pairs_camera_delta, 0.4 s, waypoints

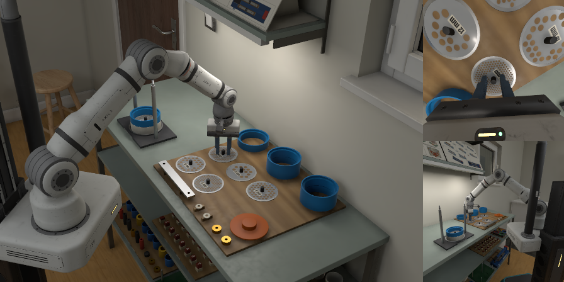R 42 35 1918, 0 83 55, -100 -5 7, 28. Base. Camera 1099, 0 -84 -54

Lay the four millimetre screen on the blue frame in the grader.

position x=+0 y=+0 z=+0 rotation rx=+0.1 ry=+0.0 rz=+0.3 grip=-28 | base forward=+0 left=+0 turn_left=+0.0
